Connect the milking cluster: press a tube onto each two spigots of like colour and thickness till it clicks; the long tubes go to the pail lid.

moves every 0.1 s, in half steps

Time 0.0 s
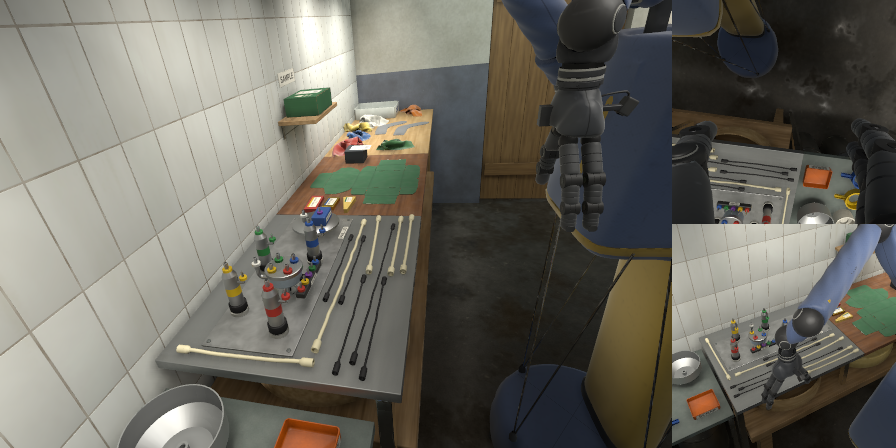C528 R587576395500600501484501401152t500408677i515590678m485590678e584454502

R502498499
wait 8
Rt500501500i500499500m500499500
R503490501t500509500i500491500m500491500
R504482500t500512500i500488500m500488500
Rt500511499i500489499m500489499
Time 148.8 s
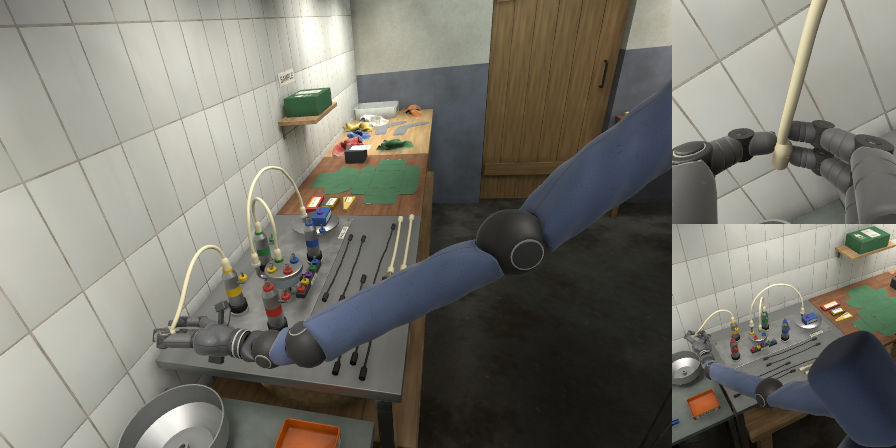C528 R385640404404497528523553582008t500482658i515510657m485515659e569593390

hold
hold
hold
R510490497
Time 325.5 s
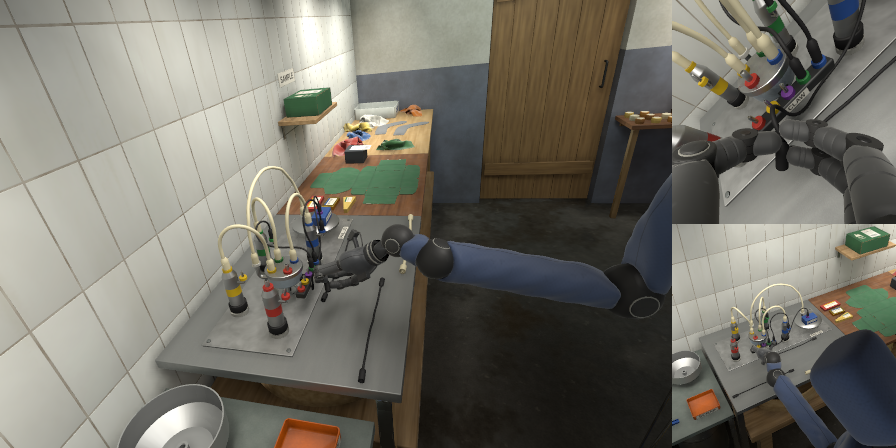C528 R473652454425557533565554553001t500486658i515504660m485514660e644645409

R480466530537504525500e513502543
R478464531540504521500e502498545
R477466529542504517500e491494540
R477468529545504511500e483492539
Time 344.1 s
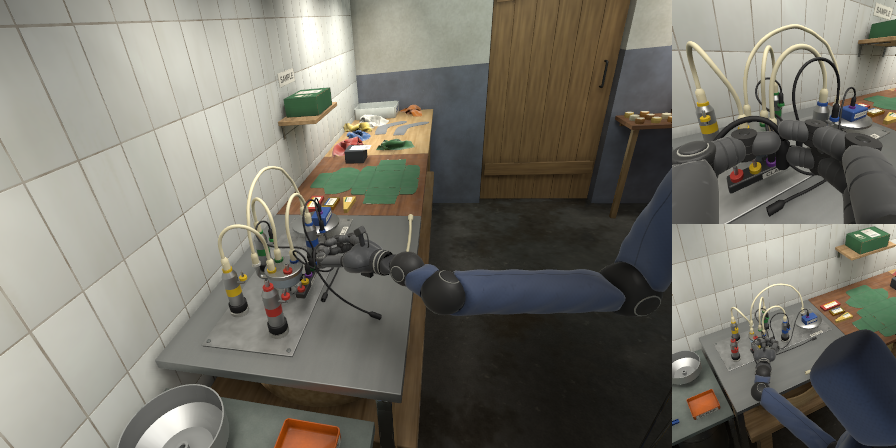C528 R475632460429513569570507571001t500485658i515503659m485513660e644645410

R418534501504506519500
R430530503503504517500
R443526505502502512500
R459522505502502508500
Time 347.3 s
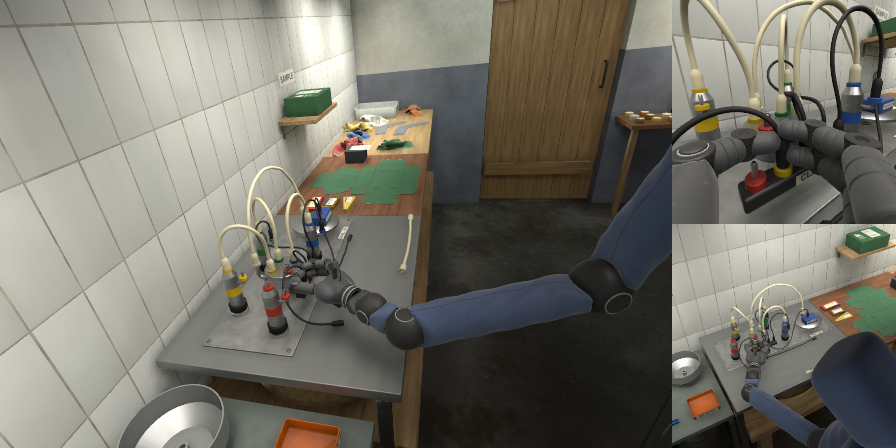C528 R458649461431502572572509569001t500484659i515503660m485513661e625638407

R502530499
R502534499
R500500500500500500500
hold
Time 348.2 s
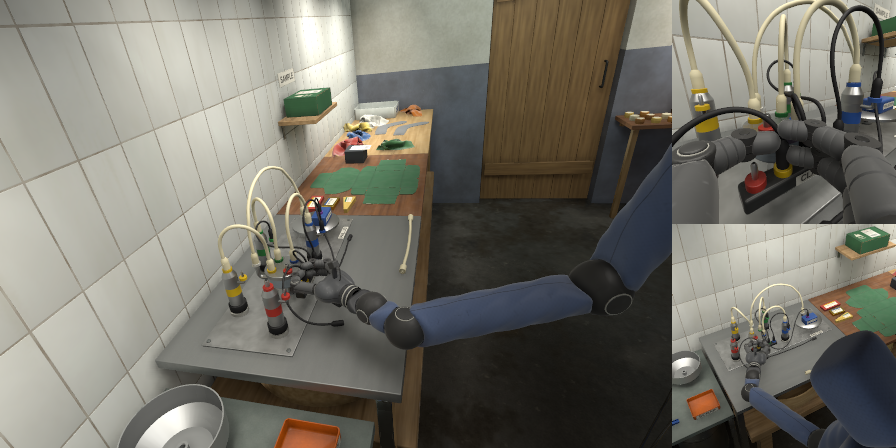C528 R458648461431503572572509569001t500485659i515503660m485513661e626639407

R502496499
R502492499
R502490499
hold
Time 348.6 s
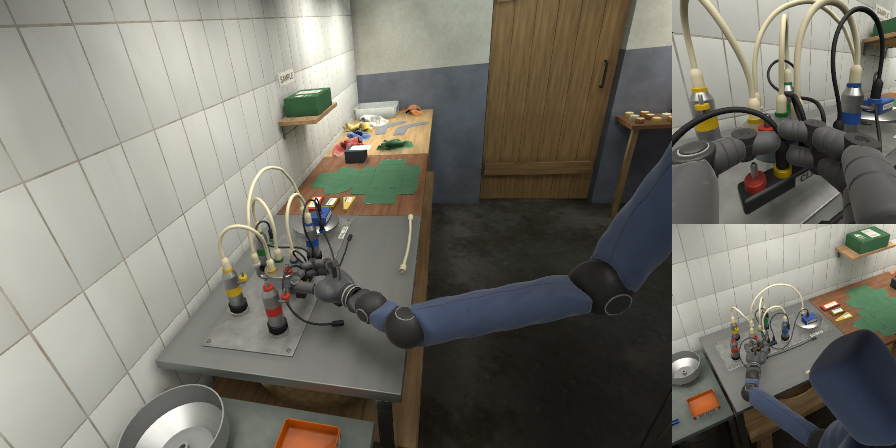C528 R458648461431503572572508569001t500485659i515503660m485513661e626639407

hold
R503494498500500500500
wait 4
Rt500516489i500491493m500486492
R502492499501500502500t500503496i500506498m500499497
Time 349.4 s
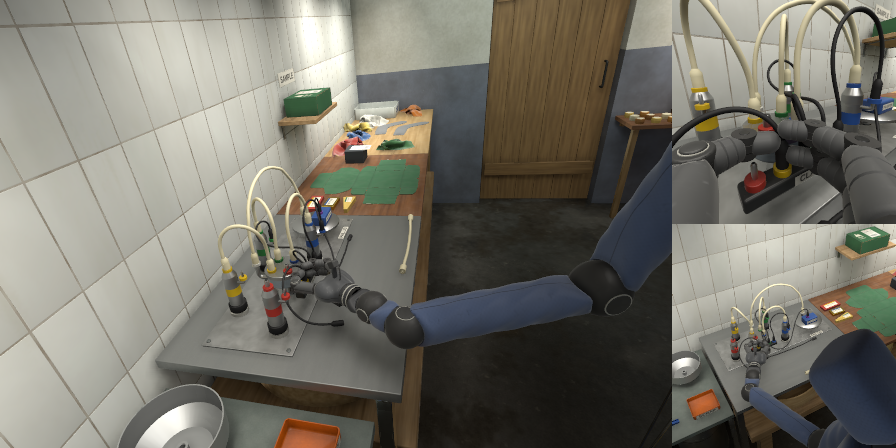C528 R458648461431504572572508569001t500485659i515503660m485513661e626639407

Rt500493499i500518500m500508499
Rt500491500i500519500m500510499
R503494498t500490501i500515501m500510500
Rt500496501i500506501m500505501
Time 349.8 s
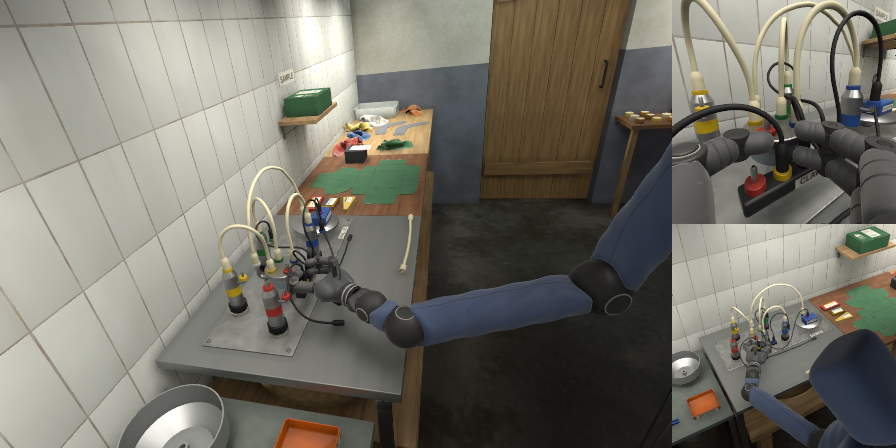C528 R458647461431503572572508569023t500476658i515522659m485522660e626639407

Rm500501500
Rt500501500m500499500
hold
R505496497
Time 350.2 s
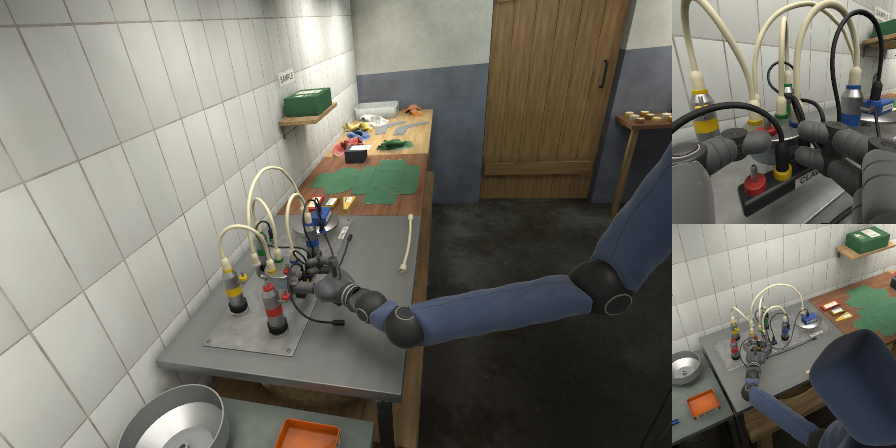C528 R458647461431503572572508569025t500476658i515523660m485523660e626639407

R506496494
R508496491
R512494489
R516492484
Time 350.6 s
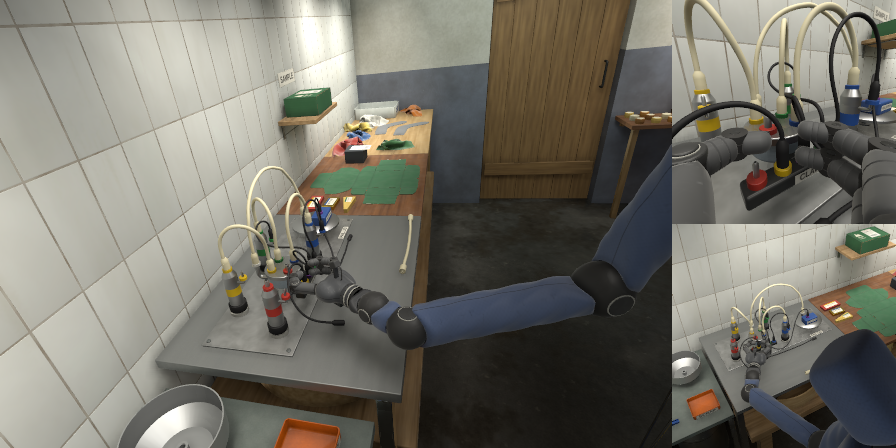C528 R459647460431503572572508569025t500476658i515523660m485523660e627640406

R522490478
R525490474500498500500
R525490474499494494500
R522490478498490488500
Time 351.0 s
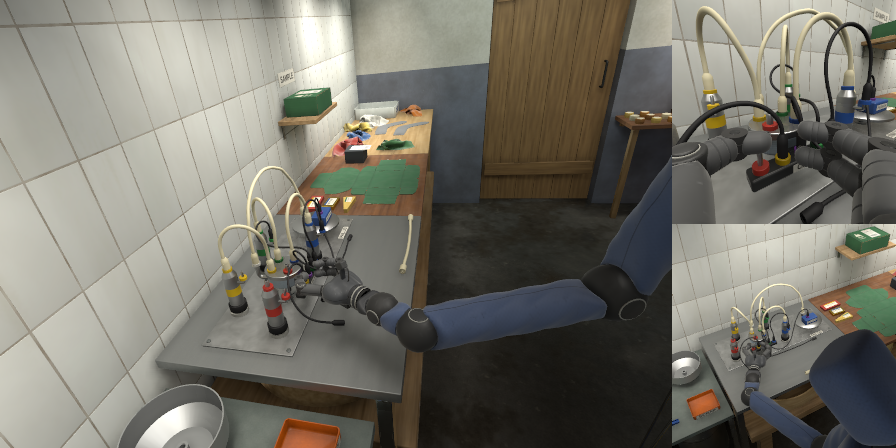C528 R463646455430505571571507570025t500476658i515523660m485523660e633642405

R523492480495484482500
R522494478493480476500t500498500i500501500m500502500e544514537
R524498477492476470500
R523498480491474468500t500497500i500503500m500503500
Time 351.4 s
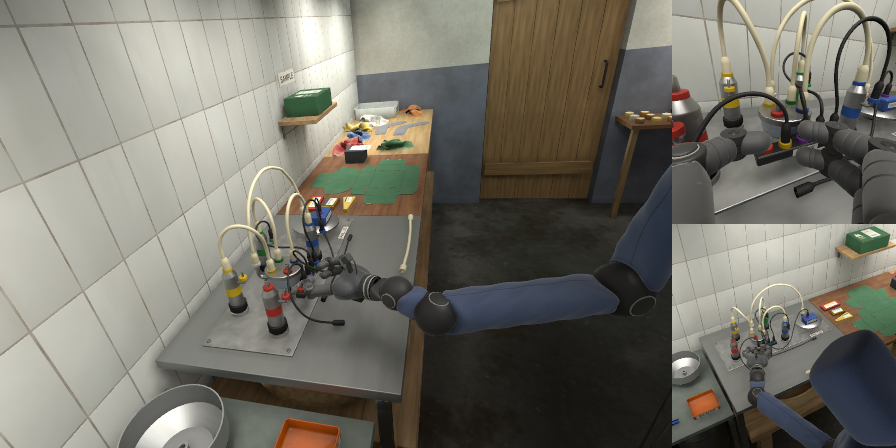C528 R467646451424517562563500578026t500475658i515524660m485524660e642645411

R521500481491474468500t500496500i500505500m500504500
R520504482490474466500t500497500i500503500m500503500
R515506482490474466500t500494500i500506500m500506500
R515508482490474466500t500498500i500502500m500502500e503498537
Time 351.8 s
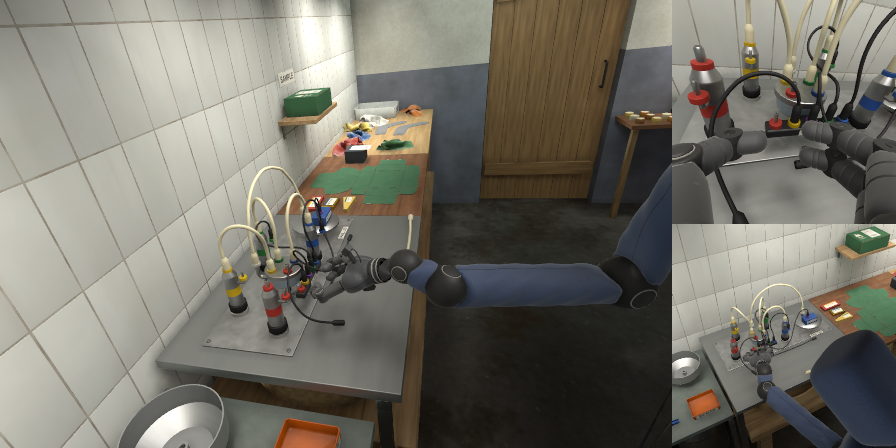C528 R472648446421543543544492589036t500470658i515528660m485529660e648646418

R514508485489474465500t500496500i500505500m500504500e494496533
R514508485489476465500t500497500m500503500
R515508482491476464500
R515508482492476461500
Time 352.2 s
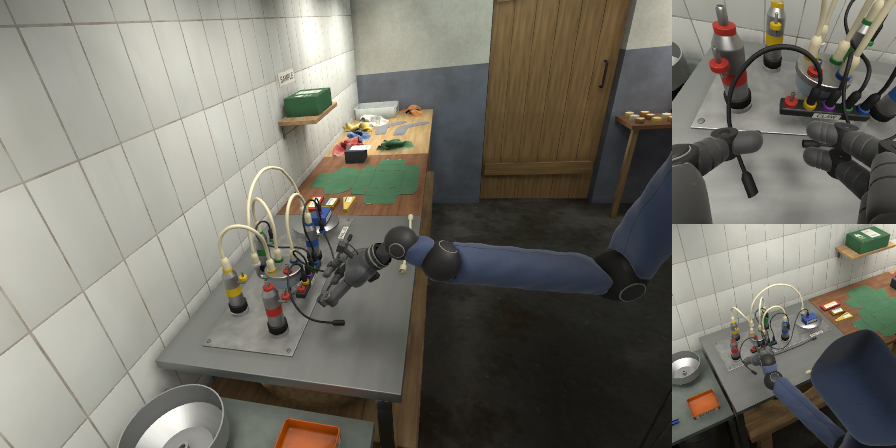C528 R475651443428564527525489596044t500466658i515533660m485533660e646645422

R515506482492476461500
R515506482492476461500
R514506480491478459500
R511504480492480458500
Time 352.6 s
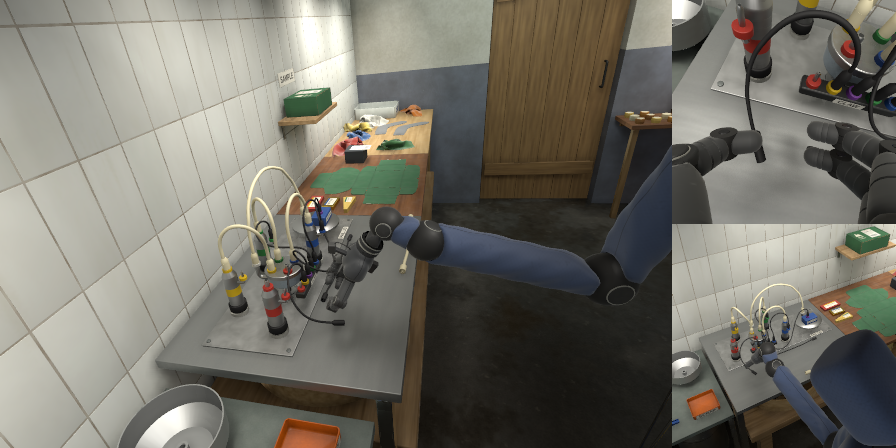C528 R478654439446583512505489599045t500466658i515533660m485533660e636642417

R508506482494480457500
R506508483494480457500
R504506484494482457500
R504506484495484459500
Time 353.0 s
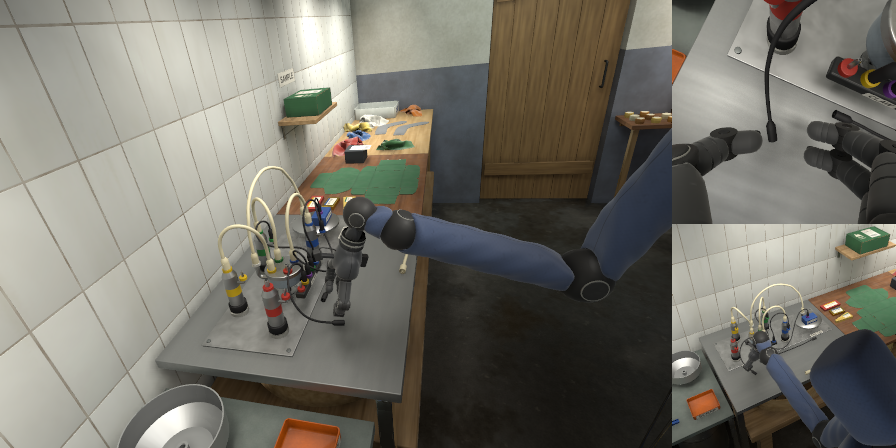C528 R480657435472596503488493599045t500466658i515533660m485533660e621637417

R503510489497486463500
R501512490496488468500
R500512496497492474500
R500510496498494480500
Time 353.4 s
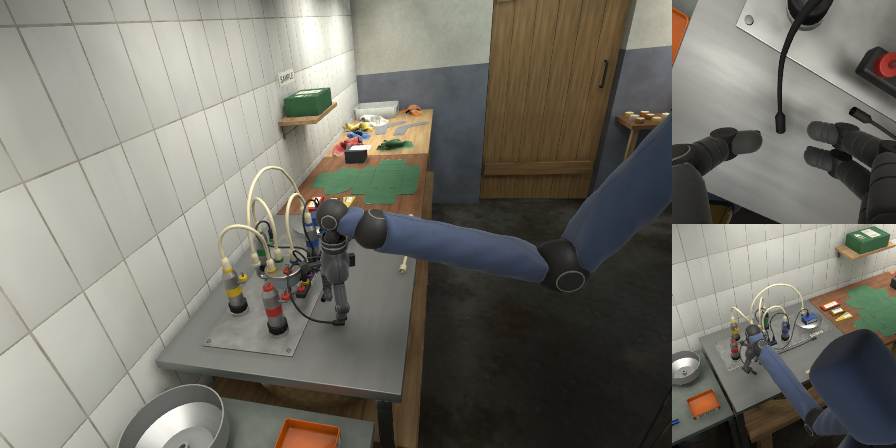C528 R481660433495600499479499598045t500466658i515533660m485533660e609630418

hold
R502498499501498497500
hold
R503496498500500500500
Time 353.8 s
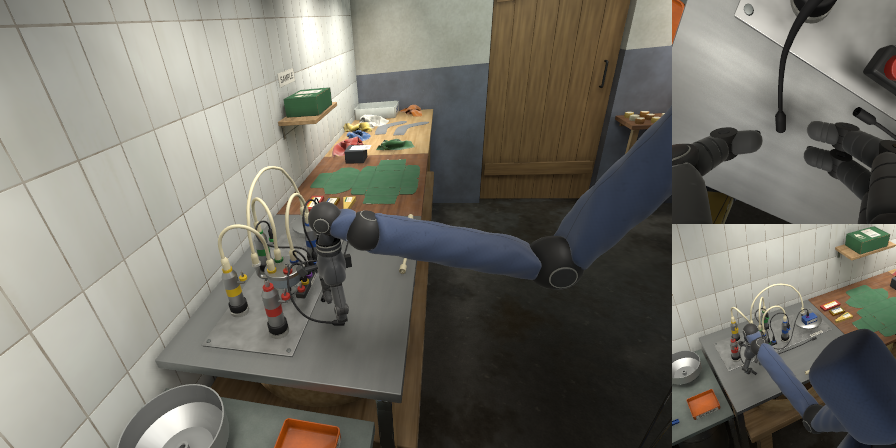C528 R481661434500600500477500597045t500466658i515533660m485533660e607629419

R501498497t500501500i500496500m500497500
R492512493501496497500t500510500i500489500m500489500
R483528491502492492500t500507500
R480536489504492491500i500495500m500495500
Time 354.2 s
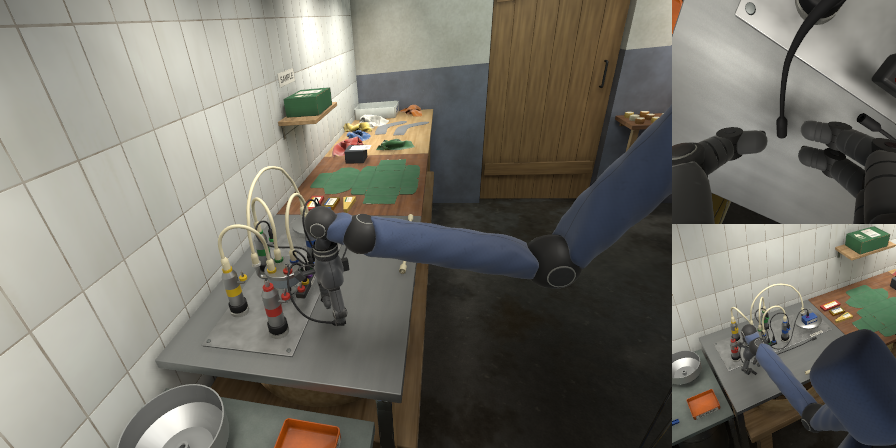C528 R479664433503600500474501597030t500472658i515525660m485525660e604627419

R478534490502492492500t500502500i500497500m500497500
R489526493
R500522496t500503500
R505518497t500500499i500498500
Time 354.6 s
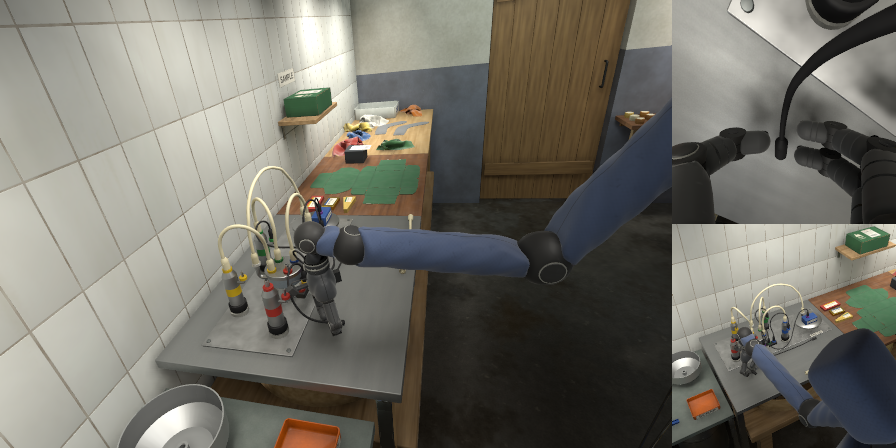C528 R476671432507600501471501596025t500474659i515522660m485522660e601625419

R503516498t500502499i500497499m500497499
R502510499t500501500i500500499m500499500
R502508499t500503501i500497500m500497500
Rt500504500i500495500m500495500
